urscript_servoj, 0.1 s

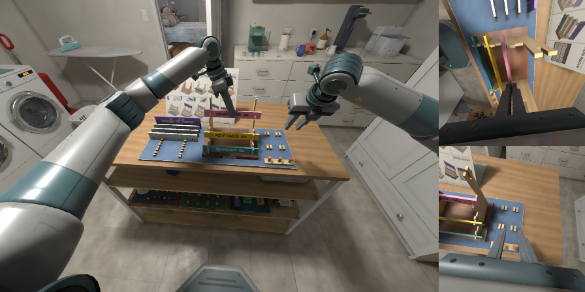R joints 83 48 -67 119 -110 99 66, 632 -249 1026, 43 -1 -90, -1 -100 0, 32. L joints 84 14 -63 71 88 -93 -35, 714 -13 1021, 0 -38 -93, 100 0 0, 5. Torso joints 665. Base. Head 4 45. Camera 138 4 1393, 70 5 -71, 7 -100 0
servoj([1.4460, 0.8332, -1.1638, 2.0778, -1.9254, 1.7222, 1.1443]) # right
rq_move(192) # right
servoj([1.4613, 0.2500, -1.1047, 1.2412, 1.5432, -1.6300, -0.6085]) # left
rq_move(245) # left
set_torso([0.665])
set_base([0.000, 0.000, 0.0000])
set_head([0.0704, 0.7838])

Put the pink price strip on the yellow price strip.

servoj([1.4561, 0.2495, -1.1053, 1.2447, 1.5401, -1.6239, -0.6073]) # left
rq_move(255) # left
